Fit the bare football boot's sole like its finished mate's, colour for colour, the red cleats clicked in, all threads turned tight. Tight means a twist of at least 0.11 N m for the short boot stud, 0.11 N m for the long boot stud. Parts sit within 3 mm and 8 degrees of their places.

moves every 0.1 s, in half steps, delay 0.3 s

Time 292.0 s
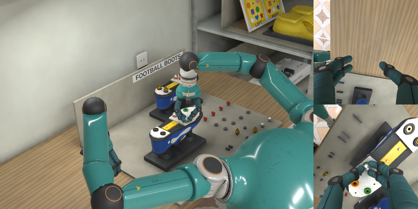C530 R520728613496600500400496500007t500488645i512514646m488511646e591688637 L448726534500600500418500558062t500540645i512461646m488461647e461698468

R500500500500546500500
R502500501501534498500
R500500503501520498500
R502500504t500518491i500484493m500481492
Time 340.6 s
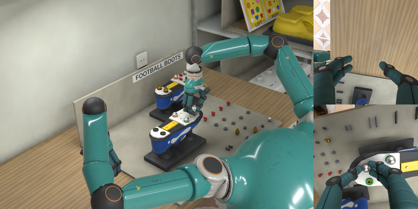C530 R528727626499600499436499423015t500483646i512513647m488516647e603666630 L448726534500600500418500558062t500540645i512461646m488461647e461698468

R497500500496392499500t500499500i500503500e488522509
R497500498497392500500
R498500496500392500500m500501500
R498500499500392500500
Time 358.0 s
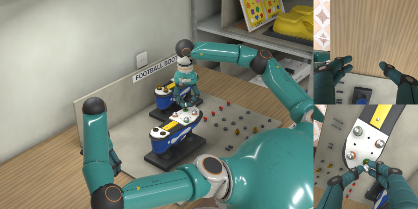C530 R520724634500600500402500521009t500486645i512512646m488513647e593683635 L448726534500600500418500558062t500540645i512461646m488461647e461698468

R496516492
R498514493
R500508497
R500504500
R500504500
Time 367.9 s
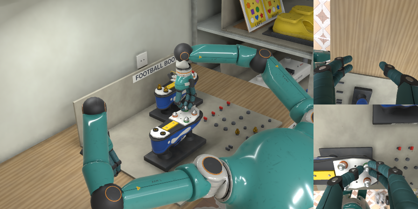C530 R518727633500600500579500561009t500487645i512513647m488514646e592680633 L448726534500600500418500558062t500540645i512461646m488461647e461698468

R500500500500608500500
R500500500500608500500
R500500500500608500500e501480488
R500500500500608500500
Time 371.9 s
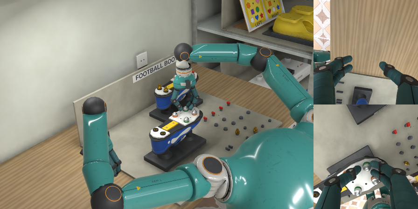C530 R518727633500600500590500544020t500481646i512518646m488518646e593679633 L448726534500600500418500558062t500540645i512461646m488461647e461698468

R503500500498394499500e499510504
R503500500500394500500
R502500501500392500500
R502502501498394499500
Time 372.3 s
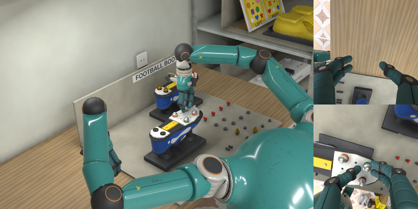C530 R519727633500600500521500598020t500481646i512518646m488518646e592683635 L448726534500600500418500558062t500540645i512461646m488461647e461698468

R502500501498394499500
R502500501500394500500e500506503
R502500501500392500500
R502500501500400500500
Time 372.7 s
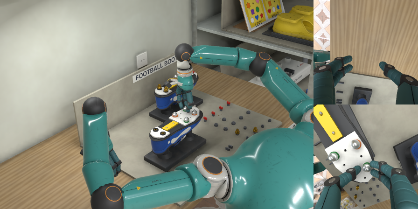C530 R519727633500600500454500589020t500481646i512518646m488518646e592685636 L448726534500600500418500558062t500540645i512461646m488461647e461698468

R502500501498428499500
R500500500498460499500
R500500500500484500500
hold
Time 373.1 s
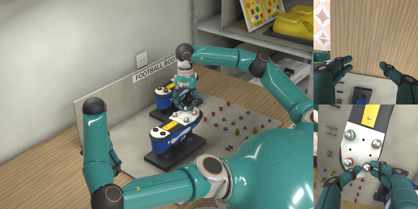C530 R519727633500600500404500529020t500481646i512518646m488518646e592688637 L448726534500600500418500558062t500540645i512461646m488461647e461698468

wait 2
Rt500505500i500496500m500496500
R501502498
R501502498500502500500t500505500m500496501
Rt500505500i500496500m500499500
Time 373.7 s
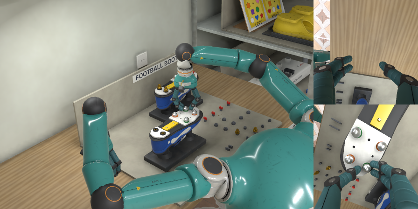C530 R519727633500600500402500522020t500481646i512518646m488518646e592688637 L448726534500600500418500558062t500540645i512461646m488461647e461698468

R500500500500502500500t500505500i500496500m500501500
Rt500502499i500499500m500497499
Rt500505497i500497498m500494498
R500500500500508500500m500493498
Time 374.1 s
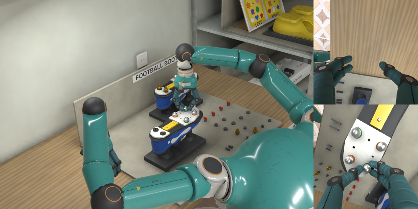C530 R520727633500600500403500523011t500486646i512514647m488516647e592688637 L448726534500600500418500558062t500540645i512461646m488461647e461698468

R500500500500546500500t500506497i500496498m500493498
R500500497500586500500i500496499
R500498497500604500500t500506498
R498498499502608501500e502482494
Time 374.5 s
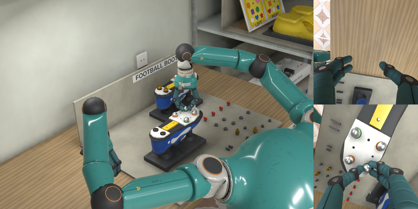C530 R520728633500600500405500530010t500487645i512514646m488515647e592688637 L448726534500600500418500558062t500540645i512461646m488461647e461698468

R498500499502608501500t500506498i500495499
R498500499500608500500
R498498499500608500500t500507497i500495498
R498500499500608500500t500508497i500494498m500493498e500482493
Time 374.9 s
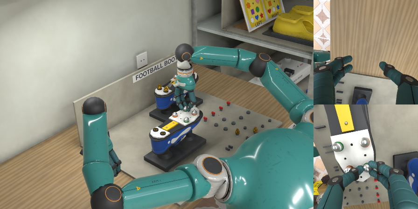C530 R519728633500600500452500588010t500487645i512513646m488514647e593685636 L448726534500600500418500558062t500540645i512461646m488461647e461698468

R497500500500608500500t500507497i500495498m500494498
R497498500502606501500t500508497i500494498m500493498
R499500502502606501500
R500500500500608500500t500507497m500494498
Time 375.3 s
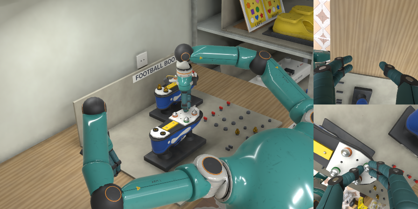C530 R519728633500600500531500595009t500488645i512513646m488514647e592682634 L448726534500600500418500558062t500540645i512461646m488461647e461698468

R500498500500610500500t500505498i500496498m500495498
R500500500500608500500t500507497i500495498e503480490
R500500500500606500500t500508497i500494498m500494498
R500498500500608500500t500509497
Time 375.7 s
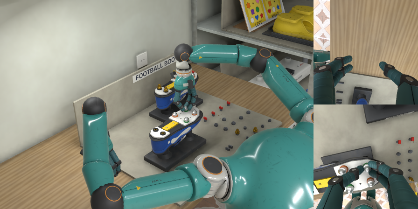C530 R518728633500600500590500544009t500487645i512513646m488514647e593679633 L448726534500600500418500558062t500540645i512461646m488461647e461698468

R502498501502608501500
R503498500502608501500
R503500500500608500500
R501500498500608500500e501478486
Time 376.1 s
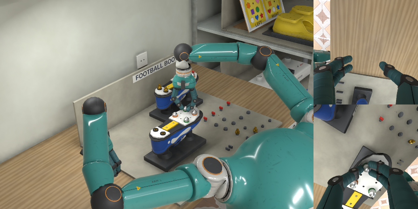C530 R518728634500600500597500475009t500487645i512513646m488513646e593677632 L448726534500600500418500558062t500540645i512461646m488461647e461698468

R501500498500608500500
R502498497500606500500
R502500497500608500500
R502500497500608500500
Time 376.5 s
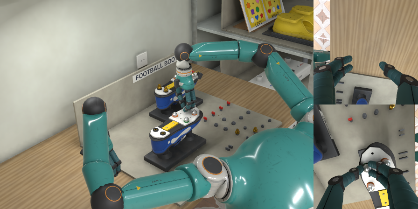C530 R519728634500600500539500408009t500487646i512513646m488513646e594672629 L448726534500600500418500558062t500540645i512461646m488461647e461698468

R502500497500608500500
R501500496500608500500e500476480
R501500496500606500500
R501500496500600500500
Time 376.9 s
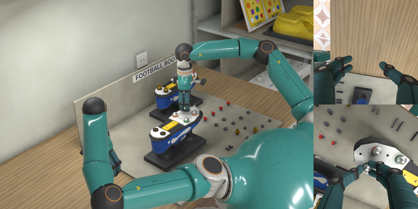C530 R519728634500600500461500408009t500487646i512513646m488513647e594668627 L448726534500600500418500558062t500540645i512461646m488461647e461698468

R501498496500562500500
R500500497500522500500
R500500497
hold
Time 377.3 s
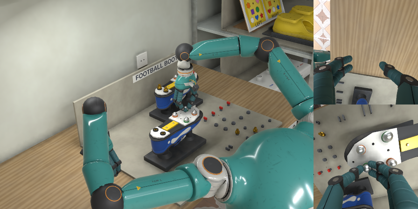C530 R520728634500600500409500459009t500487646i512513646m488513647e594664623 L448726534500600500418500558062t500540645i512461646m488461647e461698468

Rt500507497i500496498m500496498
Rt500502499i500499499m500499499
R500500497500490500500t500499500i500501500m500501500
R498500499499454502500t500498500i500502500m500502500
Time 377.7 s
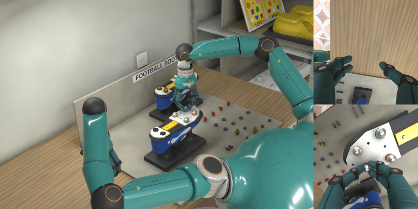C530 R520728634500600500407500463009t500487646i512513646m488513647e594664623 L448726534500600500418500558062t500540645i512461646m488461647e461698468

R497500500498414503500t500497500i500503500m500503500
R496500502498396503500t500496500i500505500m500504500
R496500502496394502500t500496499i500503500m500503500
R496500502496394502500t500497499
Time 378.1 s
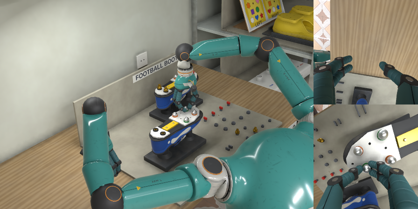C530 R519728634499600500418499443013t500484646i512514646m488515647e594666625 L448726534500600500418500558062t500540645i512461646m488461647e461698468

R498500503497396500500e493520510
R497500500498396499500t500499500
R497500498498394499500t500501500i500501500
R498500496498394499500t500501500
